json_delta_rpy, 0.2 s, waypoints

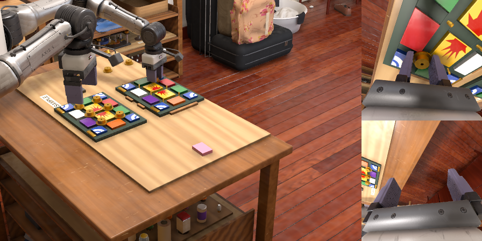R 460 -203 359, 0 0 -100, 0 -100 0, 94. L 462 543 49, 0 0 -100, -33 -94 0, 33. Base. Camera 941 -1415 991, -17 85 -49, 98 19 -1

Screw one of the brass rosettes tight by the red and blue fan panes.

{"right": {"position": {"x": 0.3, "y": 0.0, "z": 0.1}}, "left": {"rotation": {"roll": 0.0, "pitch": 0.0, "yaw": 31.5}}, "base": {"forward": 0.1, "left": -0.1, "turn_left": 0.0}}
